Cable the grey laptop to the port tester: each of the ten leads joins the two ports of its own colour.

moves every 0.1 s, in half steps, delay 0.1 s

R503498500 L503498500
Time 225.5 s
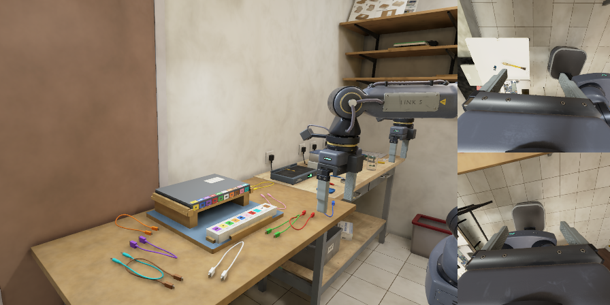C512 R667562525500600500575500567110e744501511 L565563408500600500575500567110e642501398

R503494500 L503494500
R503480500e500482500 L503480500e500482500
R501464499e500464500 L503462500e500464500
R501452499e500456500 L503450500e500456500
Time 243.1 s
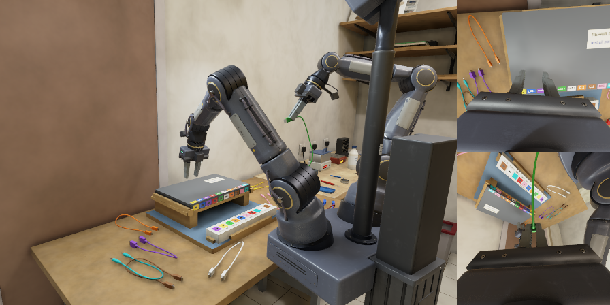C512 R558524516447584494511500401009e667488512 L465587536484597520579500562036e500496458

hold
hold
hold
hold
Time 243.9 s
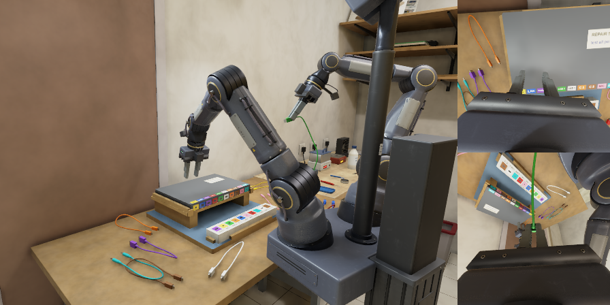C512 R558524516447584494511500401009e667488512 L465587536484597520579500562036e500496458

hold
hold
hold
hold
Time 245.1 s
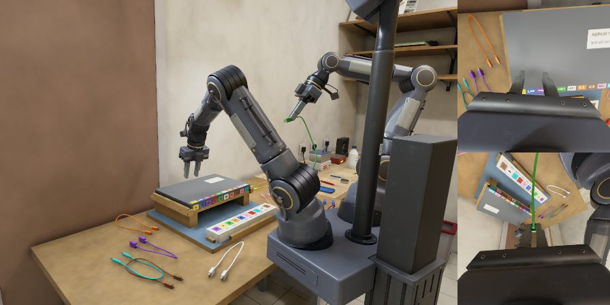C512 R558524516447584494511500401009e667488512 L465587536484597520579500562036e500496458

hold
hold
hold
hold
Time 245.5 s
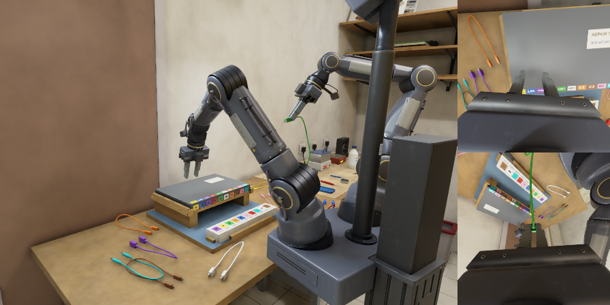C512 R558524516447584494511500401009e667488512 L465587536484597520579500562036e500496458

hold
hold
hold
hold
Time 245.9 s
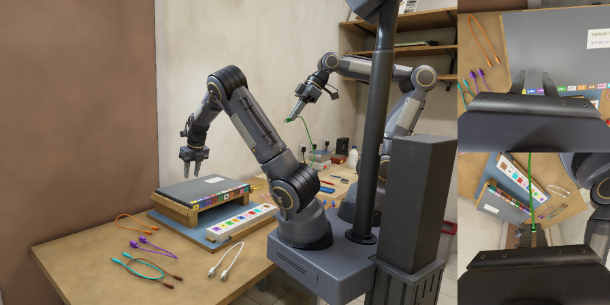C512 R558524516447584494511500401009e667488512 L465587536484597520579500562036e500496458

hold
hold
hold
hold
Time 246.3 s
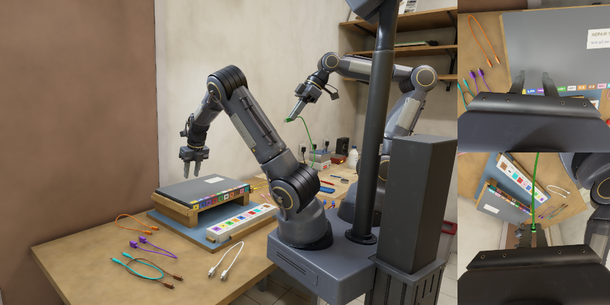C512 R558524516447584494511500401009e667488512 L465587536484597520579500562036e500496458

hold
hold
hold
hold
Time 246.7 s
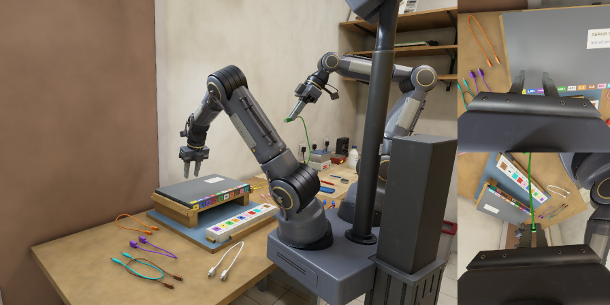C512 R558524516447584494511500401009e667488512 L465587536484597520579500562036e500496458

hold
hold
hold
hold
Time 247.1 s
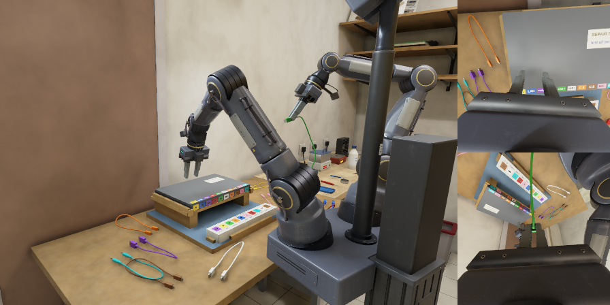C512 R558524516447584494511500401009e667488512 L465587536484597520579500562036e500496458

hold
hold
hold
hold
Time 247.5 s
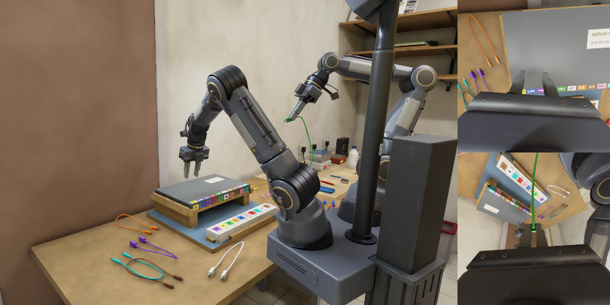C512 R558524516447584494511500401009e667488512 L465587536484597520579500562036e500496458

hold
hold
hold
hold
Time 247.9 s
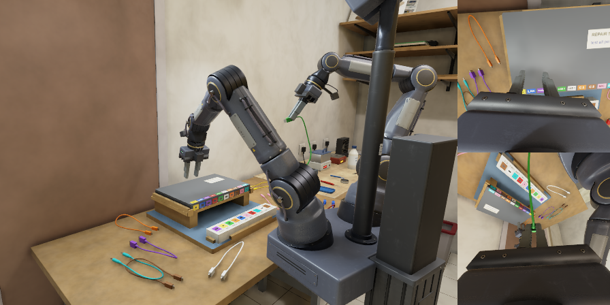C512 R558524516447584494511500401009e667488512 L465587536484597520579500562036e500496458

hold
hold
hold
hold
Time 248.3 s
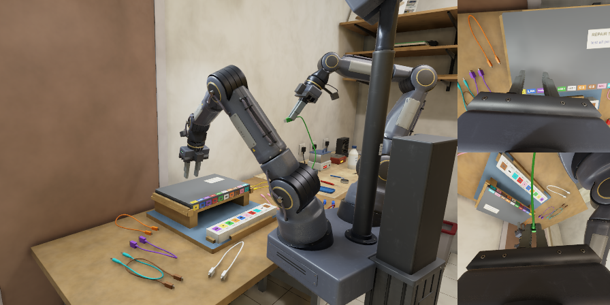C512 R558524516447584494511500401009e667488512 L465587536484597520579500562036e500496458

hold
hold
hold
hold
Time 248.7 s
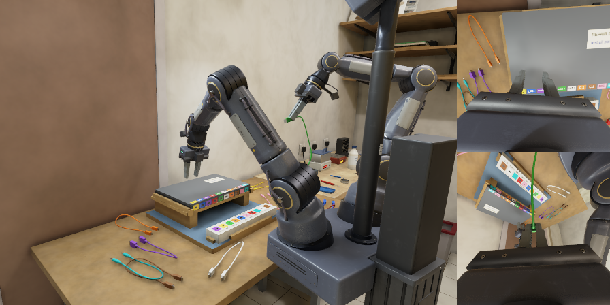C512 R558524516447584494511500401009e667488512 L465587536484597520579500562036e500496458

hold
hold
hold
hold
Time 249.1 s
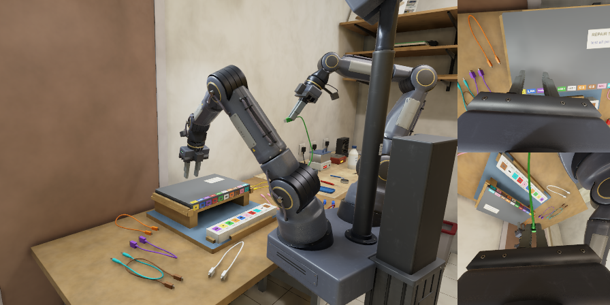C512 R558524516447584494511500401009e667488512 L465587536484597520579500562036e500496458

hold
hold
hold
hold
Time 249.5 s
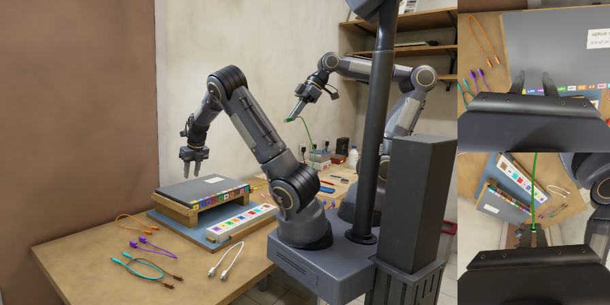C512 R558524516447584494511500401009e667488512 L465587536484597520579500562036e500496458

hold
hold
hold
hold
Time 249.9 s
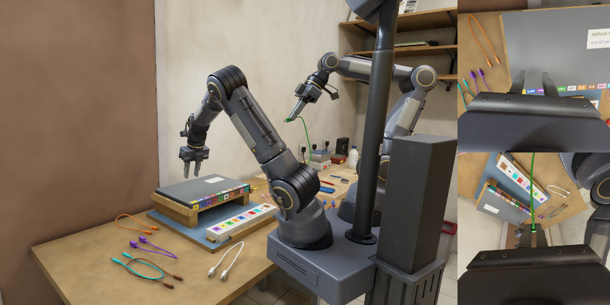C512 R558524516447584494511500401009e667488512 L465587536484597520579500562036e500496458

hold
hold
hold
hold
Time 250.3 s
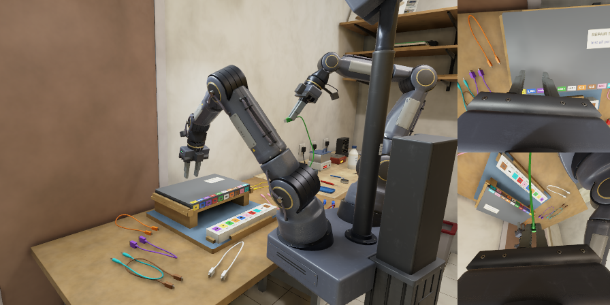C512 R558524516447584494511500401009e667488512 L465587536484597520579500562036e500496458

hold
hold
hold
hold
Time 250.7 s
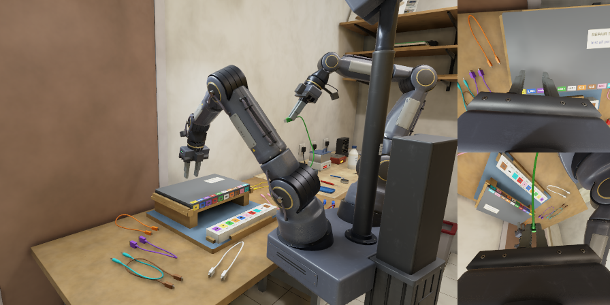C512 R558524516447584494511500401009e667488512 L465587536484597520579500562036e500496458

hold
hold
hold
hold
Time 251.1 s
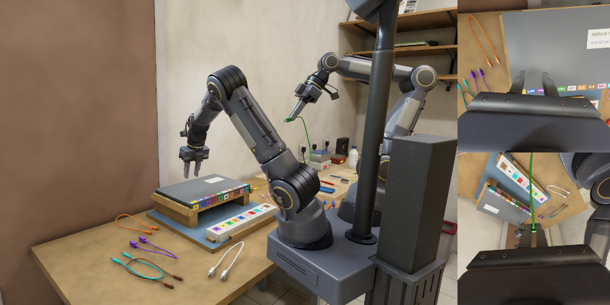C512 R558524516447584494511500401009e667488512 L465587536484597520579500562036e500496458

hold
hold
hold
hold
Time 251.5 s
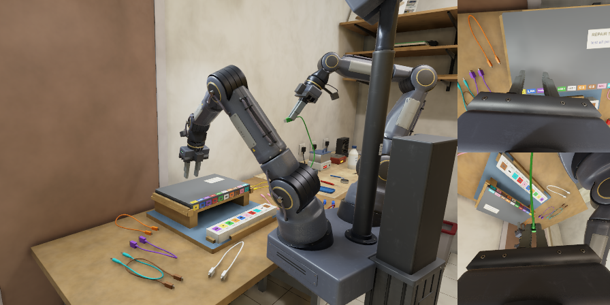C512 R558524516447584494511500401009e667488512 L465587536484597520579500562036e500496458

hold
hold
hold
hold
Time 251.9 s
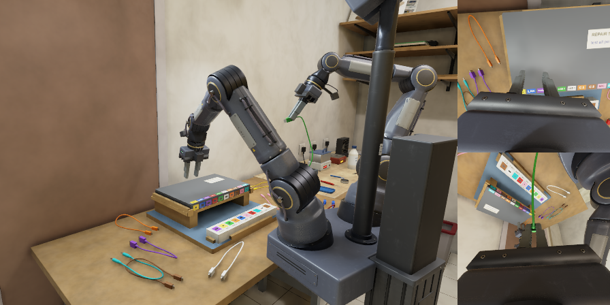C512 R558524516447584494511500401009e667488512 L465587536484597520579500562036e500496458

hold
hold
hold
hold
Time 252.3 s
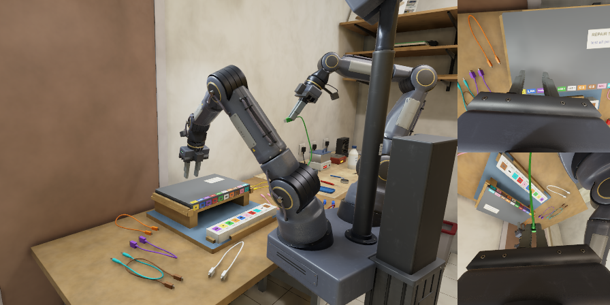C512 R558524516447584494511500401009e667488512 L465587536484597520579500562036e500496458

hold
hold
hold
R488494507500494503500
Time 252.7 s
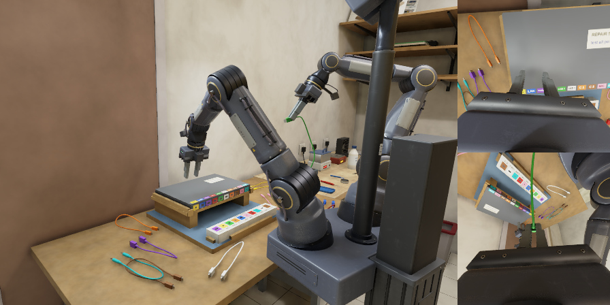C512 R558524516447584494511500401009e667488512 L465587536484597520579500562036e500496458

R471488517497488506500
R457486523496484507500
R448484526496480510500
R449482529498480511500
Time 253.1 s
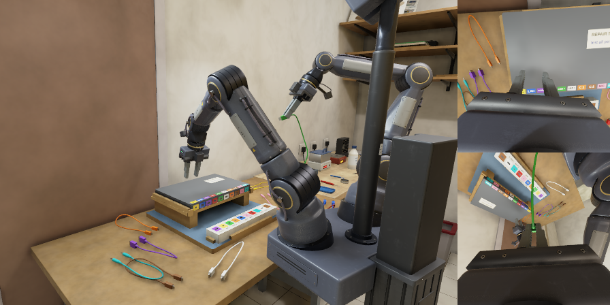C512 R553522519445583489519499402009e661485512 L465587536484597520579500562036e500496458

R447480530498484511500
R433478539498490514500
R415476549498494517500
R403474560496496519500
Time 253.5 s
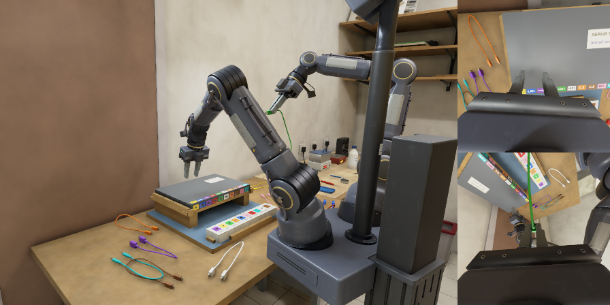C512 R539518527440577480531499405009e648482513 L465587536484597520579500562036e500496458

R396472564498498520500
R393472567499508521500
R396474567499520521500e417510515
R403478565499532521500e429510505
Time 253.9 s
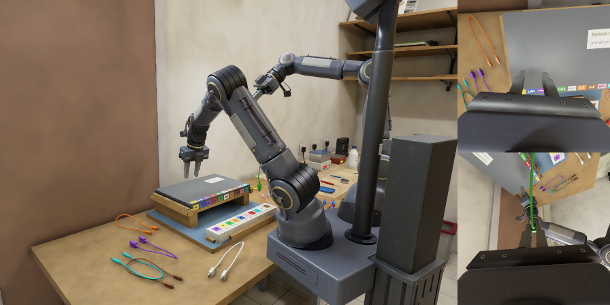C512 R516512541430568479531502405009e627483519 L464587536484597520579500562036e500496458

R405478567499544521500e433512498
R413480564499546521500e436514492
R421482558499542518500e437514488
R439486544500538514500
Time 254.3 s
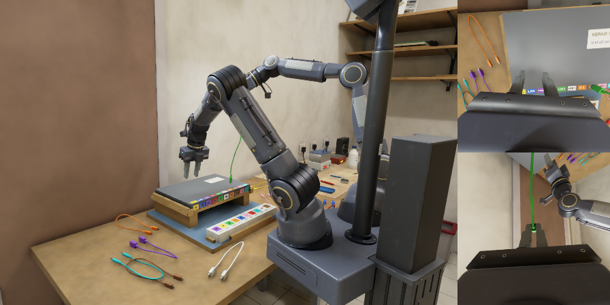C512 R495509557418557500502504400009e612485519 L464587536484597520579500562036e501496458

R453490538499540513500
R460490534498540511500
R464490532499538510500
R470492526500532508500
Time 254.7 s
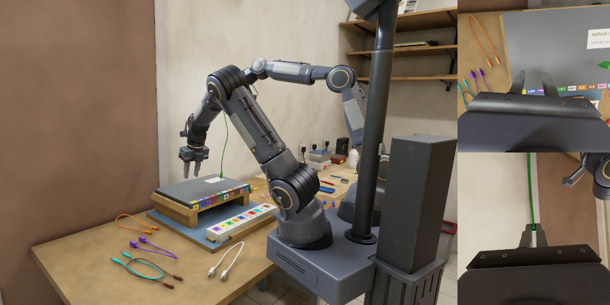C512 R483507567416549524473502404009e600488514 L464587536484597520579500562036e501496458

R479494516500522506500
R493496507500512503500
hold
hold
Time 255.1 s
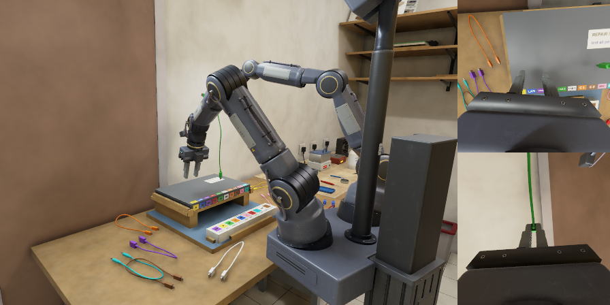C512 R477506571420546538457500410009e592491509 L464587536484597520579500562036e501496458

hold
hold
hold
hold
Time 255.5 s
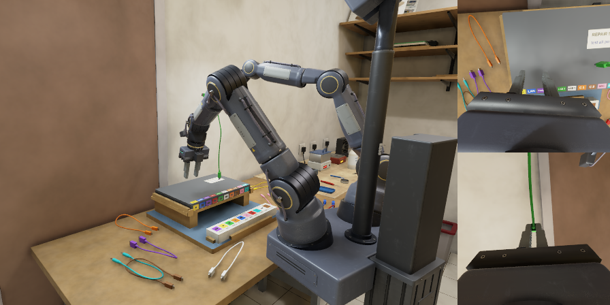C512 R478506571420546539457500410009e592491509 L464587536484597520579500562036e501496458

hold
R506498500
hold
hold
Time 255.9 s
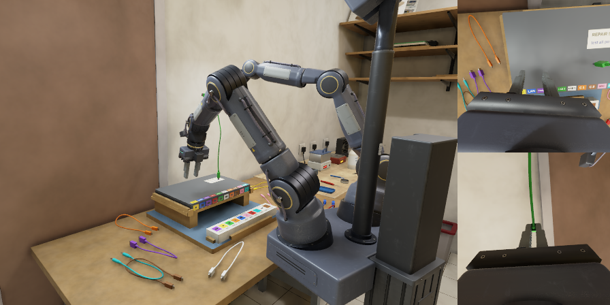C512 R478506571420546539457500410009e592491509 L464587536484597520579500562036e500496458

hold
hold
hold
hold
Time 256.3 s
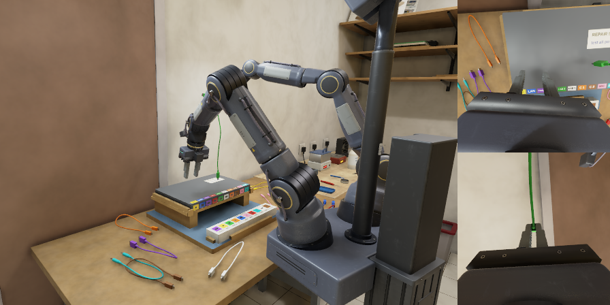C512 R478506571420546539457500410009e592491509 L464587536484597520579500562036e500496458

hold
hold
hold
hold
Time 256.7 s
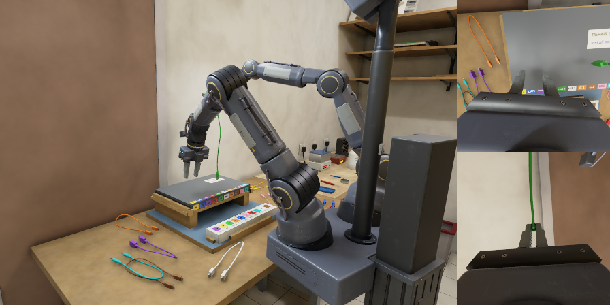C512 R478506571420546539457500410009e592491509 L464587536484597520579500562036e500496458

hold
R504502490498480496500
R506508481497458492500
R522516485495446487500
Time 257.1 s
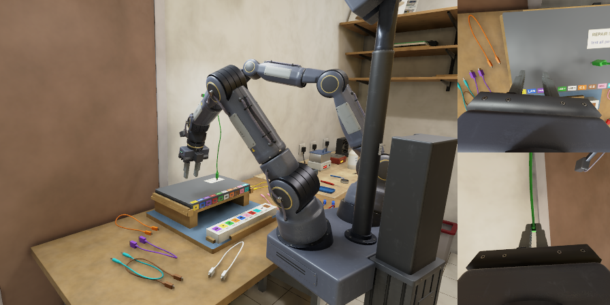C512 R478507569417549526470501404009e594491515 L464587536484597520579500562036e500496458

R541526489495444482500
R571542506494470480500
R600558528494498478500 L506498500500496500500
R613566537494512475500 L519496512500480500500
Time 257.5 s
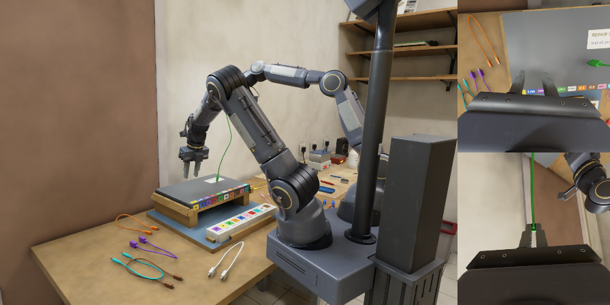C512 R489515570420560504494499400009e600492525 L464587536484597520579500562036e500496458

R610572540495516473500 L535496530500464500500
R605578540493518472500e531486488 L545498545500448500500
R603584539493518469500 L554498553500438500500
R599586538493518469500 L560498553500434500500
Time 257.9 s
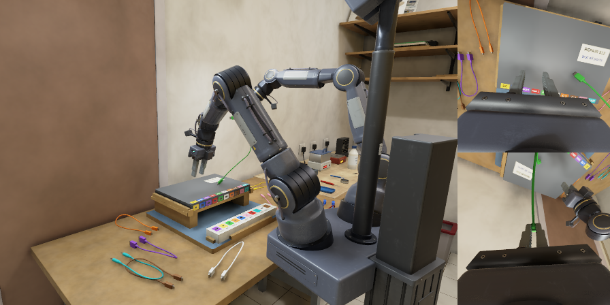C512 R512531578434575510481496402009e611487523 L472587543479597514555500583036e504496465

R596590535493520466500 L560498553501432501500e531514573
R594596534492522465500 L560496553501432501500
R584594530493520466500 L558498552500434500500
R570576525493516472500 L560498553500434500500
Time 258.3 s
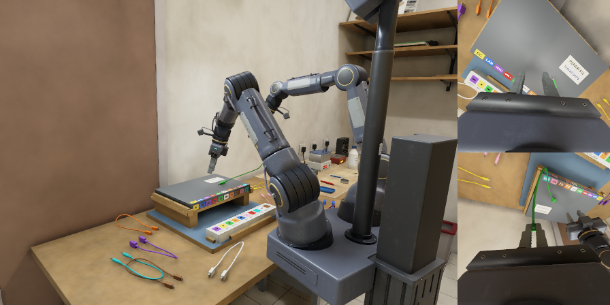C512 R533552586456589513465497406009e612486522 L485586555474597502508500600036e512498481

R556558519496514477500 L561498552500434500500
R536536512498508484500 L549498541500446500500
R519518504498504493500 L538498530500458500500
R508506500500502497500 L522498518501474501500
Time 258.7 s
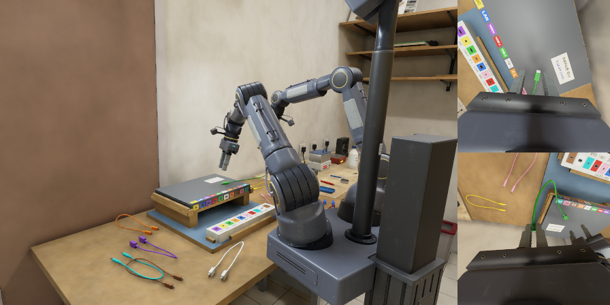C512 R543564590471595513457500410009e609488523 L497586566476596490464501593036e521505496

L512498508503486500500
L506498503
hold
hold
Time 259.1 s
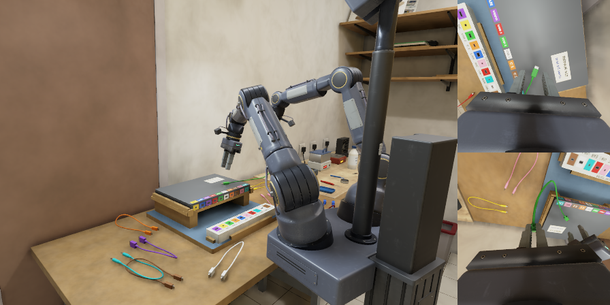C512 R544564590472595514457500410009e609488524 L499586568477597489455500589036e523507500

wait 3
R497498497
hold
R500498497
hold
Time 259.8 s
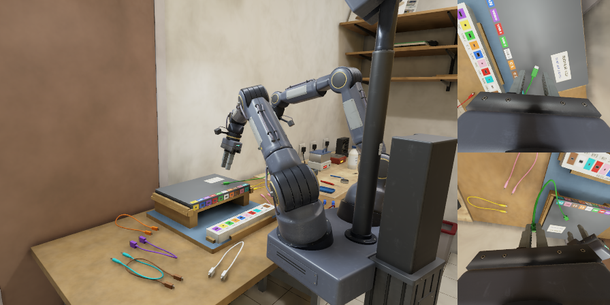C512 R543564590472595513457500410009e608488524 L499586568477597489455500589036e523507500

hold
L504522501500514500497
L509546505500530500500
L512562508500536500500
L510566510500536500500
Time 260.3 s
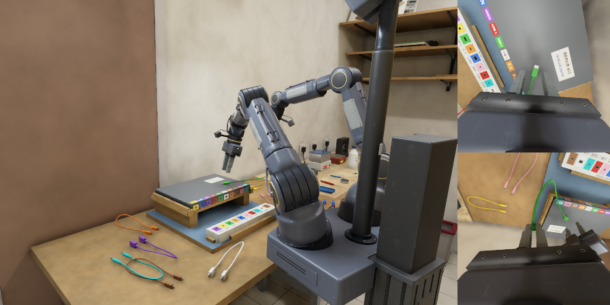C512 R543564590472595514457500410009e608488524 L500591569476597491465500594036e523508500

L509556505500524500500
L504536501500510500500
L501520499
L500510497501500501467
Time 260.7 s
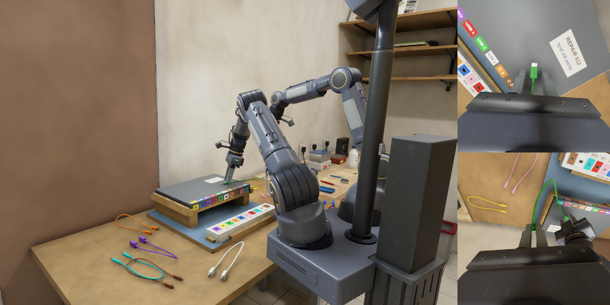C512 R543564590472595514457500410009e608488524 L502603570475597495483500598033e522511503

hold
hold
hold
hold
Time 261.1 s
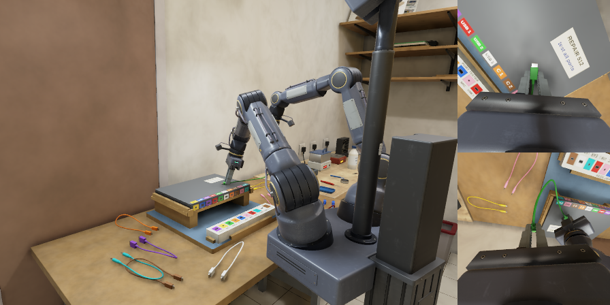C512 R543564590472595514457500410009e608488524 L501605570474597496483500598015e522511503

hold
R499504483504480501500 L494480495500506500500
R498510470508458500500 L485462489500516500500
R499512460513442498500 L471470481500532500500
R497516453514432500500 L458490474500544500500
